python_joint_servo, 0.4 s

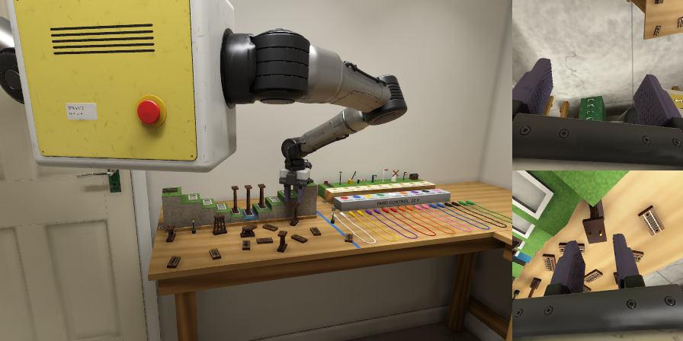R joints 81 43 -113 95 -100 62 -110, 514 -252 104, 0 0 -100, -25 -97 0, 35. L joints 16 125 11 116 133 -98 28, 302 410 602, 0 0 -100, 0 -100 0, 94. Torso joints 652. Base. Camera -502 -285 444, 96 16 -24, 16 -99 0
right.servo_j([1.418, 0.754, -1.967, 1.655, -1.737, 1.086, -1.920])
right.gripper.move(0.035)
left.servo_j([0.280, 2.180, 0.194, 2.028, 2.328, -1.708, 0.484])
left.gripper.move(0.094)
torso.move(0.652)
base.move(0.000, 0.000, 0.000)

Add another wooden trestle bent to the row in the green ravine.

right.servo_j([1.373, 0.731, -1.972, 1.611, -1.760, 1.050, -1.925])
